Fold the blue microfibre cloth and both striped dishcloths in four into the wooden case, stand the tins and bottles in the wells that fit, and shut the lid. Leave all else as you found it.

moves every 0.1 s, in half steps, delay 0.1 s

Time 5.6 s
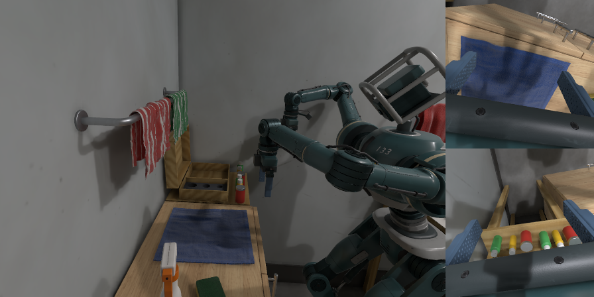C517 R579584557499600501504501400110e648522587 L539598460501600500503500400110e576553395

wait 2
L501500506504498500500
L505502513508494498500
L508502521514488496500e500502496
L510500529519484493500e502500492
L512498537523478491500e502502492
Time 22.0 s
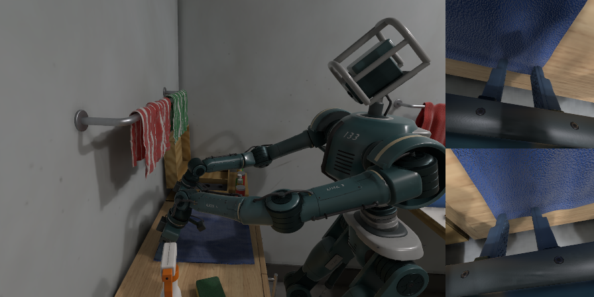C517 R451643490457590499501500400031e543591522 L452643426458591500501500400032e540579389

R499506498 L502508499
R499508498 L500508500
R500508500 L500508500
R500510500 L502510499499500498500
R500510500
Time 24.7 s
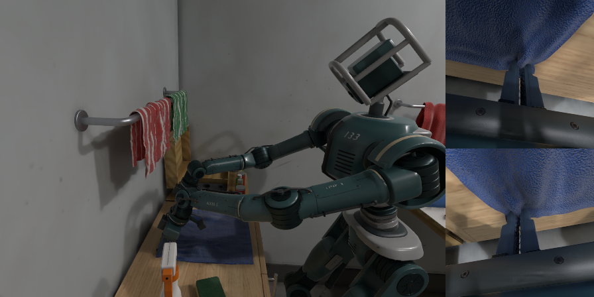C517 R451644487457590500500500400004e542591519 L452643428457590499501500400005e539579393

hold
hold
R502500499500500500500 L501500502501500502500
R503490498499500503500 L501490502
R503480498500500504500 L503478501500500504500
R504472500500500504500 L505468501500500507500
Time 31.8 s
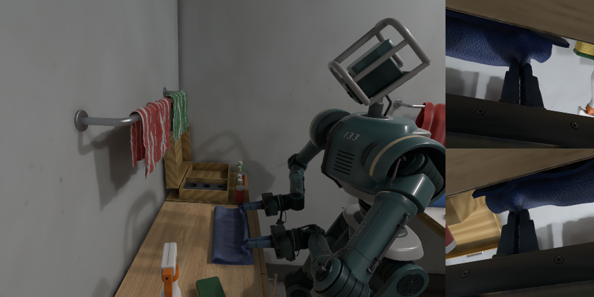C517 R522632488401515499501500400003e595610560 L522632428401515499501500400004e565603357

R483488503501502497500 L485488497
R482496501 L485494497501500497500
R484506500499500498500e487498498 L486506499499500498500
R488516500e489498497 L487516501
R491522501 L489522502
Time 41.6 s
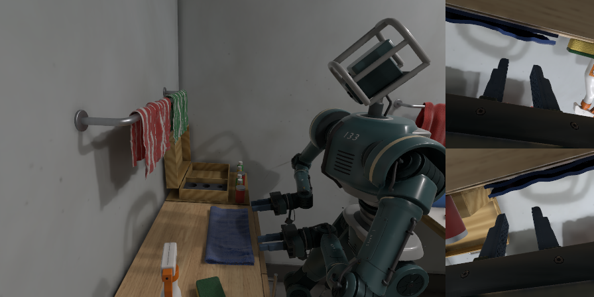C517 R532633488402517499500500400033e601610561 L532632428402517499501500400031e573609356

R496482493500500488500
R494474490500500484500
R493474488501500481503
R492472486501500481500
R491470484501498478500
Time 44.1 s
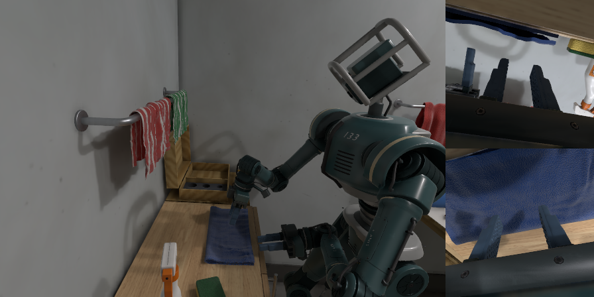C517 R510633458478598500501500400050e561614512 L532632428402517499501500400031e573609356

R498542497500500493500
R498536497
R499522498
R500508500500500500500
hold
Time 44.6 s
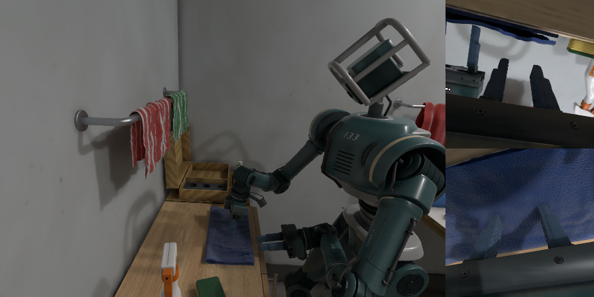C517 R510641458482598500501500400050e563616512 L532632428402517499501500400031e573609356

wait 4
R498498501
hold
hold
hold
R500504500
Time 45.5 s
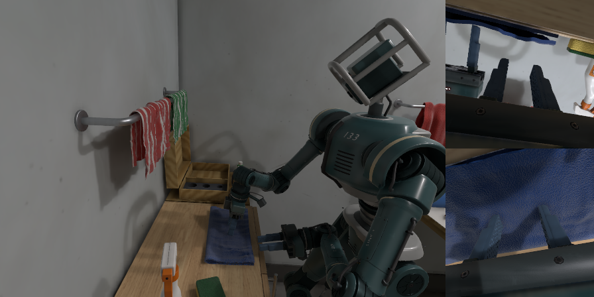C517 R509641458482598500501500400050e562616512 L532632428402517499501500400031e573609356

R500512500
R500518500
R500520500
R500518500
R502514499
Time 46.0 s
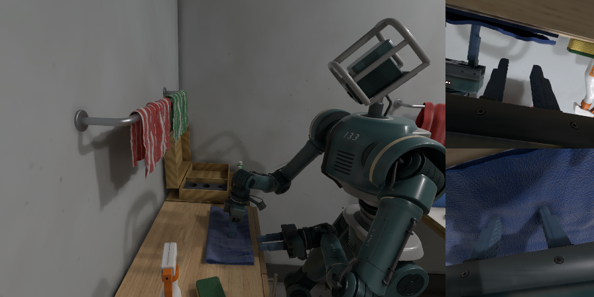C517 R509644458482598500501500400050e564616512 L532632428401517499501500400031e573609356

R500512500
R500510500
R500508500
hold
hold
R500506500
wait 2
R500506500499500498496
hold
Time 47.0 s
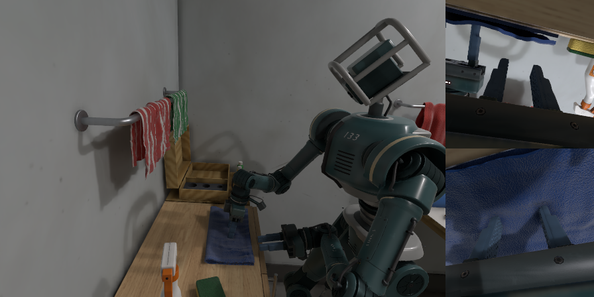C517 R509644458482598500501500400048e563616512 L532632428402517499501500400031e573609356

hold
R502508499
R502508499500500500496
hold
R500506500500500500497
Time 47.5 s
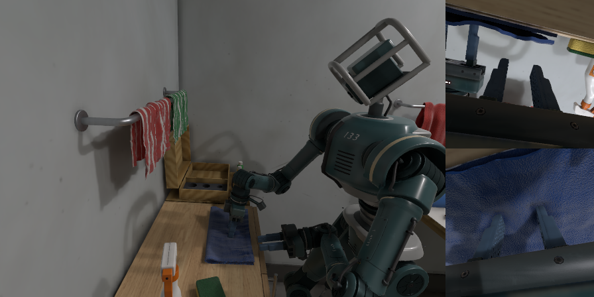C517 R509644458482598500501500400043e564616512 L532632428402517499501500400031e573609356

hold
R500508500499500498497
hold
R501508502500500500495
hold
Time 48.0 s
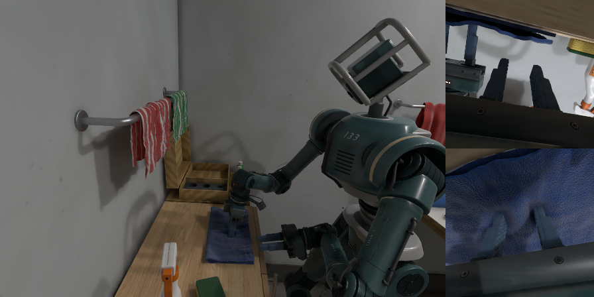C517 R509644458482598500501500400034e564616512 L532632428402517499501500400031e573609356

R500506500500500500496
R500508500
R500508500499500498497
hold
R500508500502500499497
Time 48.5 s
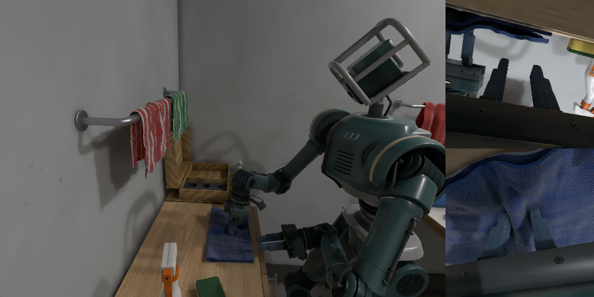C517 R509644458482598499501500400028e564616512 L532632428402517499501500400031e573609356

hold
R502506499500500500495
hold
R501508502499500498495
hold
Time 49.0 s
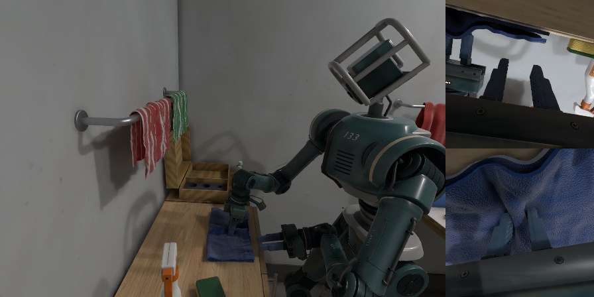C517 R509644458482598500501500400018e564616512 L532632428402517499501500400031e573609356

R501508502500500500495
hold
R500508500501502497495
hold
R500508500500500500493
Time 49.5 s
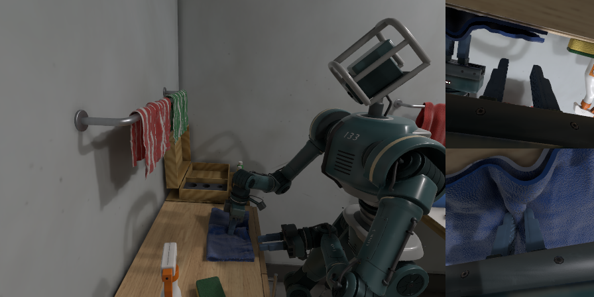C517 R509644458483598500501500400013e564616512 L532632428402517499501500400031e573609356

hold
R501508502500500500495
R501508502499500498495
hold
hold
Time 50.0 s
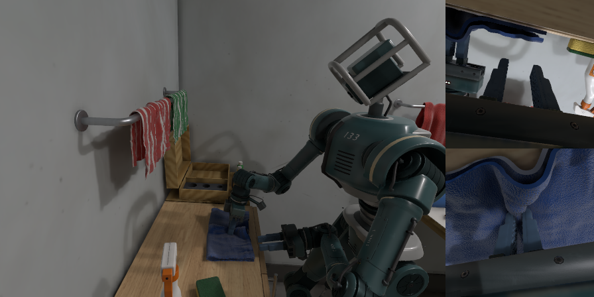C517 R509644458482598499501500400009e564617512 L532632428402517499501500400031e573609356

R500508500502500499500
hold
hold
hold
R500496500
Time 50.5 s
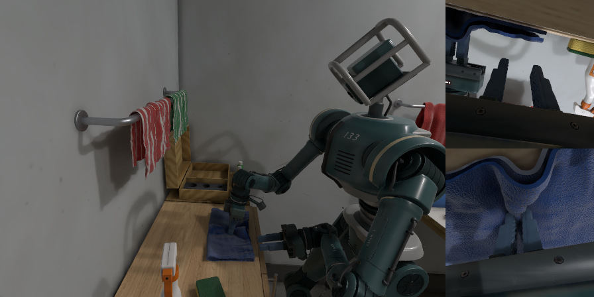C517 R509644458482598500501500400009e564616512 L532632428402517499501500400031e573609356

R503490501
R503486501
R500480500
R500474500
R500470500
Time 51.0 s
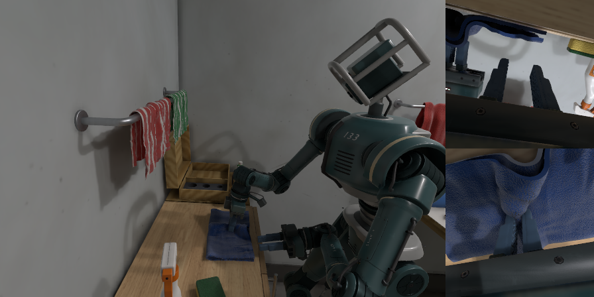C517 R510639458482598500501500400008e562615512 L532632428402517499501500400031e573609356

R498468501
R498466501
R500466500499500498500e480484502
R499464498e468470516
R498462501e460460528
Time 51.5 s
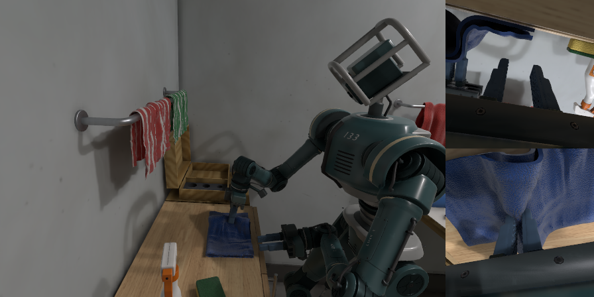C517 R510630458483599500501500400008e557611512 L532632428402517499501500400031e573609356

R499460503e459456529
R501460502e461456525
R500458500e465454520
R497456502e468454516
R494456501e470452515
